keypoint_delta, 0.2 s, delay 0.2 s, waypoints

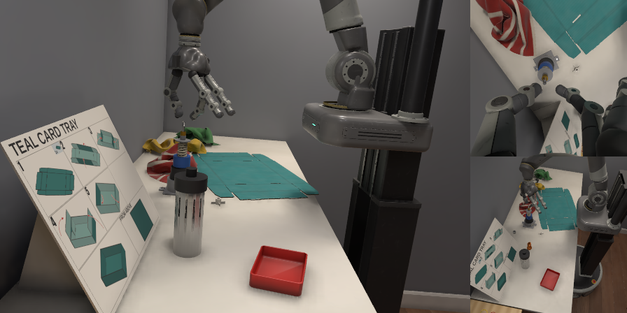R -124 166 1167, 1 100 0, 87 -1 -48, 26, tips 0 -26 175, 30 125 156, 0 24 178, -30 124 157. Camera 405, 2 24 97, 100 -8 0

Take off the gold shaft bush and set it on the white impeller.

R495548505501499498493500503t500500500i500499500r500500500
